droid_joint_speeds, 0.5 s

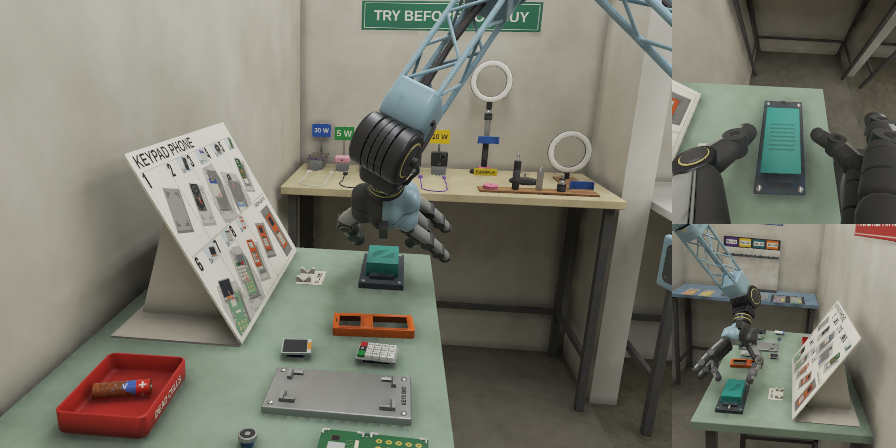R joints 60 43 47 119 96 -76 59, 513 -403 74, -24 -67 -70, -94 34 0, 73, tips 0 -50 176, 30 109 169, 0 47 178, -30 108 170. Torso joints 475. Camera 834 568 387, -22 -94 -27, -97 22 2

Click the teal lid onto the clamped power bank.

[0.04, -0.23, 0.20, 0.05, 0.27, -0.09, -0.12, 0.37, 0.000, -0.012, 0.000, 0.000, 0.021, -0.015, 0.000, 0.012, 0.000, 0.000, 0.015, -0.012, 0.000]
